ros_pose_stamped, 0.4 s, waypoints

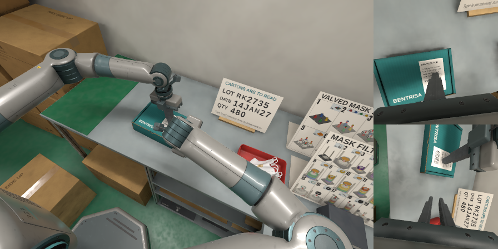R 577 -243 155, 53 1 -85, 85 1 53, 20. L 648 -93 81, 0 -17 -99, 1 -99 17, 0. Base. Camera 213 -359 750, 55 23 -80, 47 -88 7
right_pose: {position: {x: 0.5766, y: -0.2431, z: 0.1550}, orientation: {x: 0.676, y: 0.684, z: 0.197, w: 0.193}}
right_gripper: {position: 0.0202}
left_pose: {position: {x: 0.6476, y: -0.0929, z: 0.0812}, orientation: {x: 0.997, y: 0.004, z: 0.001, w: 0.083}}
left_gripper: {position: 0.0000}
base: {forward: 0.0000, left: 0.0000, turn_left: 0.000}

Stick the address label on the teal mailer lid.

right_pose: {position: {x: 0.5861, y: -0.2899, z: 0.1667}, orientation: {x: 0.675, y: 0.684, z: 0.197, w: 0.194}}
left_pose: {position: {x: 0.6263, y: -0.0917, z: 0.0951}, orientation: {x: 0.999, y: 0.005, z: 0.001, w: 0.045}}
base: {forward: 0.0000, left: 0.0001, turn_left: 0.000}
